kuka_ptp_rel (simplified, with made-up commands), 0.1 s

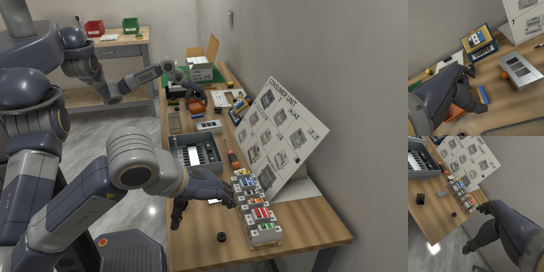R joints 88 65 -53 104 83 -95 -20, 401 -398 226, 0 0 -100, 91 43 0, 96, tips 15 -12 123, 21 106 124, 4 106 125, -13 107 122, -28 104 102. L joints 76 46 -66 93 49 -71 8, 512 370 72, 1 -15 -99, -100 -9 0, 53, tips 15 0 125, 15 -93 125, 6 -44 74, -10 -41 66, -21 -39 59. Torso joints 606. Base. Camera 360 -756 656, 13 82 -56, 98 -18 -4

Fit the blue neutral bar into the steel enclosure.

R: PTP_REL {A1 0.04, A2 -0.09, A3 -0.06, A4 0.02, A5 -0.06, A6 0.03, A7 -0.05}
L: PTP_REL {A1 0.62, A2 -0.27, A3 -0.52, A4 -0.81, A5 0.94, A6 0.97, A7 -0.78}
L: GRIP(52.9)
